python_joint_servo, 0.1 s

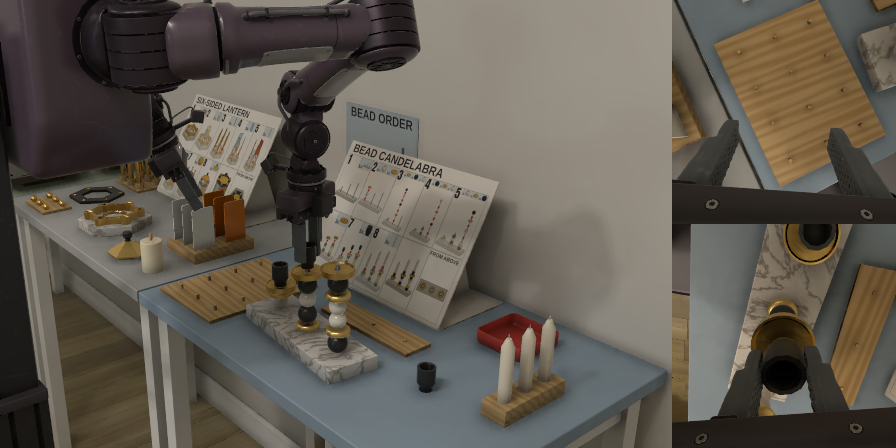R joints 94 26 -117 105 -64 -4 62, 417 -91 177, 1 0 -100, 97 26 1, 31. L joints 80 85 -110 130 -38 -23 90, 393 247 198, 38 -23 -90, -51 -86 0, 70. Torso joints 918. Base. Camera -393 -1138 709, 60 72 -34, 77 -64 0
right.servo_j([1.635, 0.457, -2.049, 1.836, -1.117, -0.067, 1.089])
right.gripper.move(0.031)
left.servo_j([1.389, 1.475, -1.925, 2.269, -0.659, -0.394, 1.578])
left.gripper.move(0.070)
torso.move(0.918)
base.move(0.000, 0.000, 0.000)

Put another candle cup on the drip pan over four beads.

right.servo_j([1.623, 0.454, -2.055, 1.824, -1.107, -0.074, 1.081])
right.gripper.move(0.023)
left.servo_j([1.389, 1.471, -1.924, 2.265, -0.661, -0.392, 1.580])
